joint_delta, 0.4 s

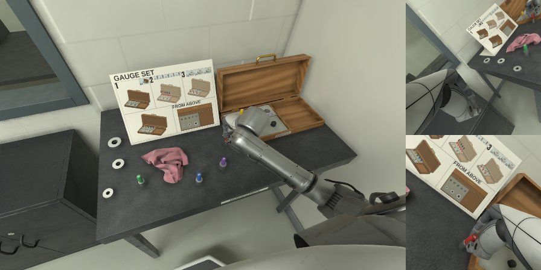R joints 10 35 -26 119 13 -78 40, 573 -279 57, 3 0 -100, 100 0 3, 3, tips 16 36 134, 18 63 135, 7 49 68, -11 47 60. L joints -33 90 13 130 73 -36 11, 449 470 190, 3 -2 -100, -91 42 -4, 0, tips 17 -39 135, 17 -61 136, 7 -47 80, -11 -44 71. Torso joints 836. Base. Head -18 50. Camera 127 -22 670, 61 -20 -77, -31 -95 0

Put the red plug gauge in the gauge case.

R541514521502543465493497t501516495i502484494m500500500r500500500 L502501498499500500500500t500500500i500500500m500500500r500500500 B500500500
